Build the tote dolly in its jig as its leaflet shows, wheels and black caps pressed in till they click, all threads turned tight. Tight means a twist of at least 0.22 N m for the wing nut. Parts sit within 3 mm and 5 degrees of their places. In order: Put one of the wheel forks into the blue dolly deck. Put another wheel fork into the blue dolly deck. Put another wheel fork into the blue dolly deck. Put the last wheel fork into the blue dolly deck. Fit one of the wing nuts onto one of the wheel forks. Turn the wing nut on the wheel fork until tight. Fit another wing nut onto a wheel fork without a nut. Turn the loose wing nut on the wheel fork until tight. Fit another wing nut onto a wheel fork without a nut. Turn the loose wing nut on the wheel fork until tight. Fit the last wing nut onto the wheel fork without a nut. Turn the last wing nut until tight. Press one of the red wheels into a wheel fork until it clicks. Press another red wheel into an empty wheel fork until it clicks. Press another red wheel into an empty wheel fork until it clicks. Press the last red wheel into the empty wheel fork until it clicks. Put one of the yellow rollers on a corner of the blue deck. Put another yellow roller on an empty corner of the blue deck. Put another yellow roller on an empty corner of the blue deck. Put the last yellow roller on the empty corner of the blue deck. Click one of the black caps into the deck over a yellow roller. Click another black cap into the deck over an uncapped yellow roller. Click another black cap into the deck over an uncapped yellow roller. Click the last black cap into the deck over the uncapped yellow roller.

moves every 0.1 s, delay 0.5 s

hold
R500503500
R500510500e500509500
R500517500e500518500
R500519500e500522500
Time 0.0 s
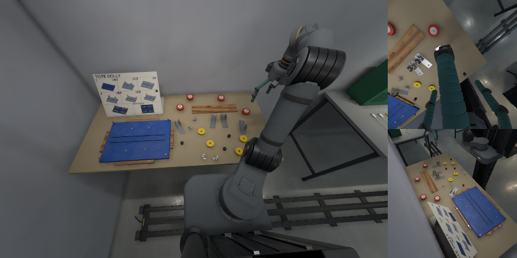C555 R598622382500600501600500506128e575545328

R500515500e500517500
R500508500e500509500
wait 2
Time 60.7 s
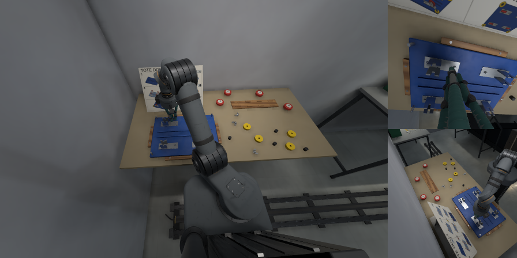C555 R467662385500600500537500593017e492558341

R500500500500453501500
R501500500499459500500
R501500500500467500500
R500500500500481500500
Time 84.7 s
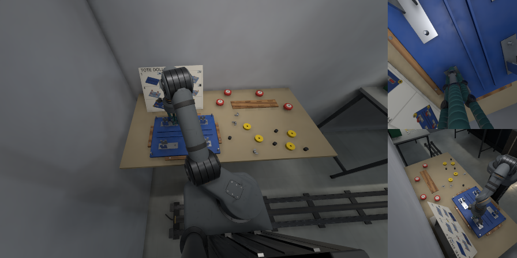C555 R470672385499600500509500400017e488565340

R501500500500520500500
R501500500500510500500
R500500499500501500500
R499500500500487500500
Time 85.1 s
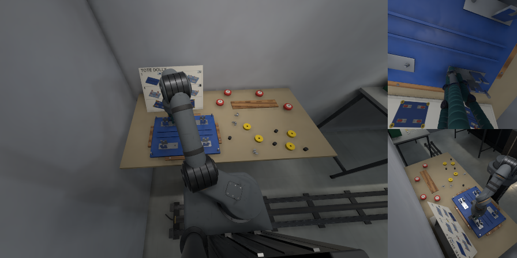C555 R470672385499600501437500423017e487568338

R499500500500473500500
R500500500500459500500
R500500500499449500500
R501500500499446500500
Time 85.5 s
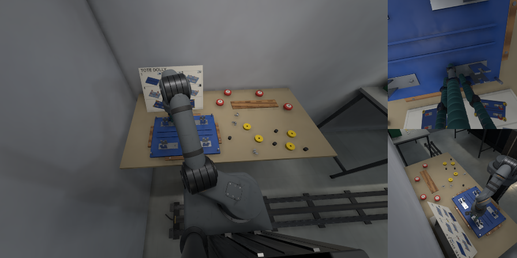C555 R470672385500600500419500442041e487568338

R501500500500446500500
R500499501500445501500
R500500500500445501500
R500500500500446500500
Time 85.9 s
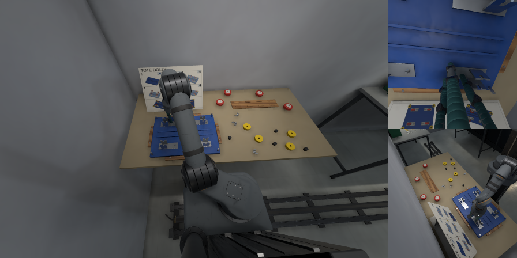C555 R469672385500600500464500407041e487567339

R500500500500446500500
R500500500499445500500
R500500501499445500500
R500500500499446500500
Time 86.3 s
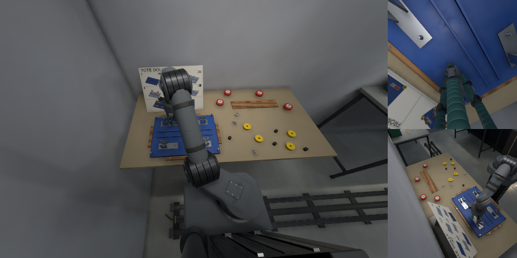C555 R470672385500600500536500407041e488565341

R500500500499446501500
R500500500500445501500
R501500500500445500500e502499501
R501500500500445500500
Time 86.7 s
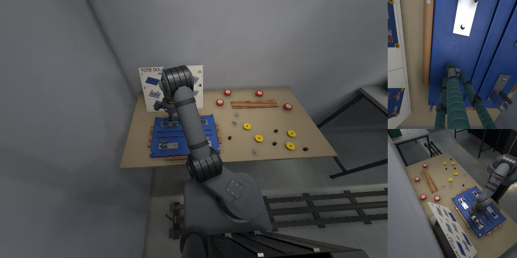C555 R470672385500600500593500463041e489563342

R500500500499446500500
R500500501499446500500
R500500501499445500500
R500500500500445500500
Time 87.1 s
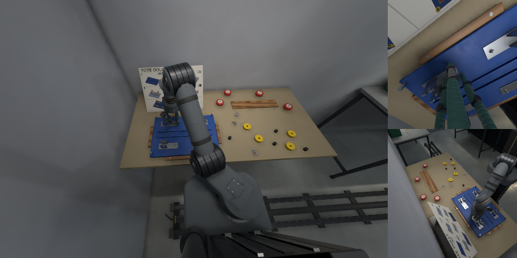C555 R470672385500600500590500544041e490562343

R501500499500446501500
R501500500499446501500
R500500501500446500500
R499500501500447500500
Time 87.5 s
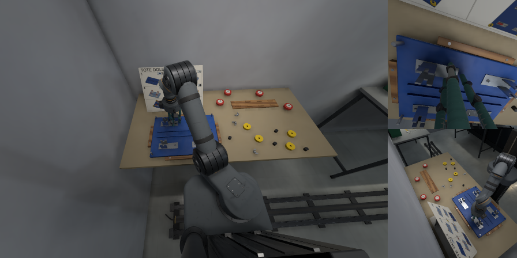C555 R470672385500600500529500596041e492562345

R500500500500451500500
R501500500500462500500
R500500500500475500460
R500500500500486500500
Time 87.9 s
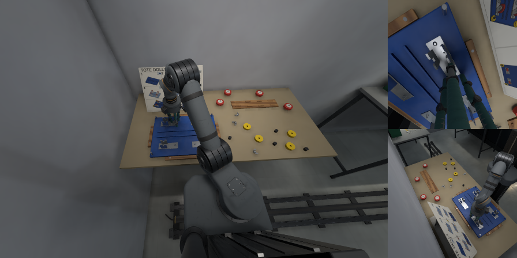C555 R470672386500600500449500586041e494561346

R500500500500493500500
R500500500500497500500
hold
hold
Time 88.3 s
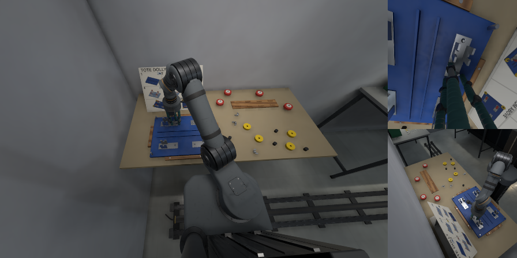C555 R470672385500600500407500537041e495561347

hold
hold
R500500500500500500500
hold
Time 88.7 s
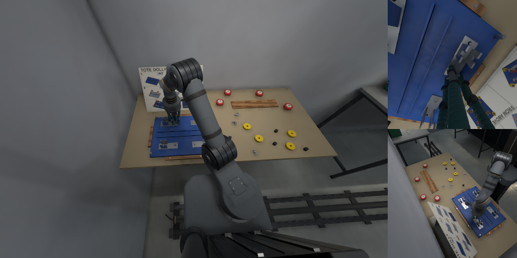C555 R470672385500600500404500528019e495561347

hold
R500499500500519500500e495499498
R500500500500538500500
R500499500501547499500
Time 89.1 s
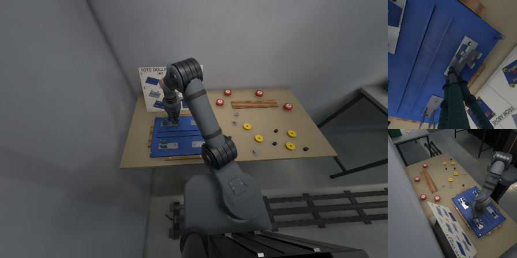C555 R470672385500600500404500528018e496562347

R500499500500550499500
R500499500500551499500
R500500500500552499500
R500500499500552499500
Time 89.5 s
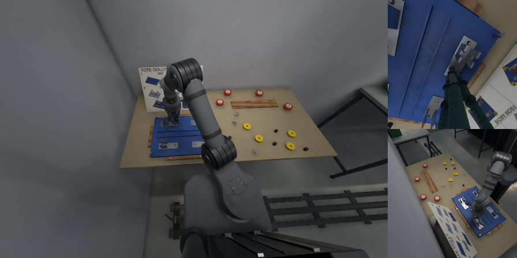C555 R470673385499600500415499553017e495562347

R500500499500552499500
R499500500500552499500
R499500500500551499500
R499500500500551499500
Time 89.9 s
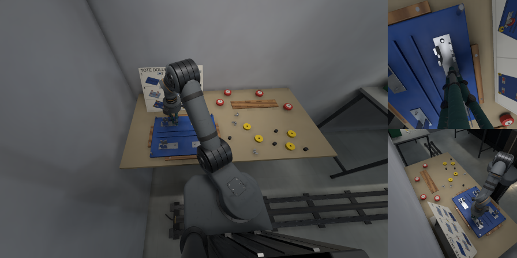C555 R470673385499600500467500594017e493561346

R499500500500552500500
R499500500500552500500
R499500500500552500500
R499500500500552500500
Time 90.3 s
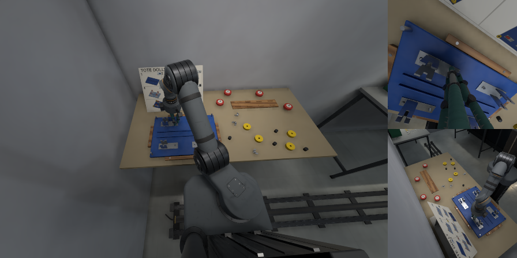C555 R470673385499600500543500590017e492562345

R499500500500552500500e495505495
R499500501500552500500
R499500501500552500500
R499500501500551500500
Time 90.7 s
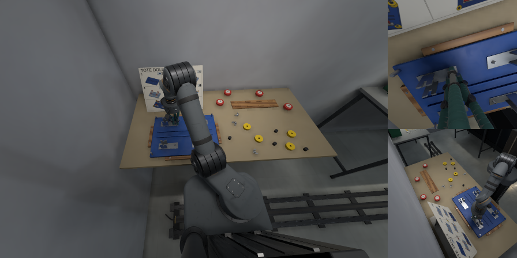C555 R470673385500600500597500524017e490562343

R499500501500551500500
R499500501500552500500
R500500501500552500500
R500500501500552500500
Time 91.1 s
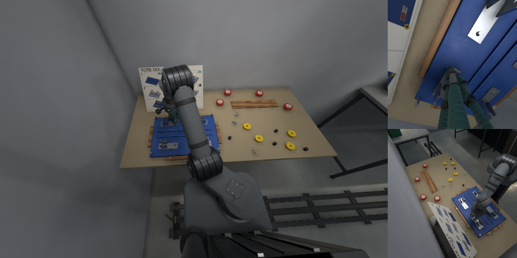C555 R470672385500600500590500457017e489564342

R500500501501551500500
R500500501501547500500
R500500501501541500500
R500500501501530500500
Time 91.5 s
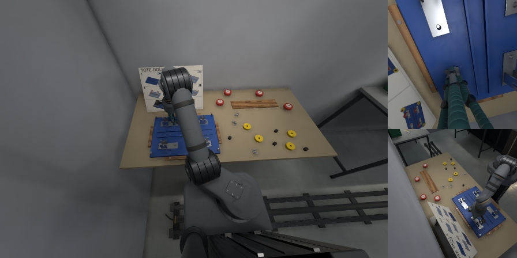C555 R470672385500600500524500403017e488566341

R500500501501520500500
R500500500501511500500
hold
hold
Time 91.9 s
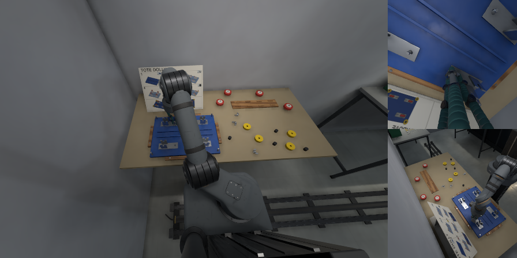C555 R470673386500600499463499407017e487567340

R500500500501503501512
hold
hold
hold
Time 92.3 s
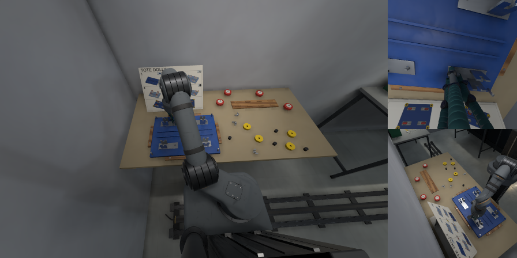C555 R470672385500600499443500418017e487567339

hold
hold
hold
hold
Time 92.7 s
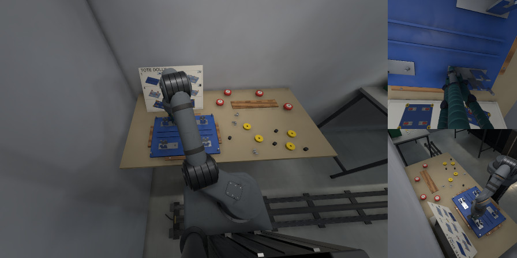C555 R470673386499600500441500419025e487567339

R500486500
R502471501
R509461503499497499500
R519460505499492499523
R533471509499487500500
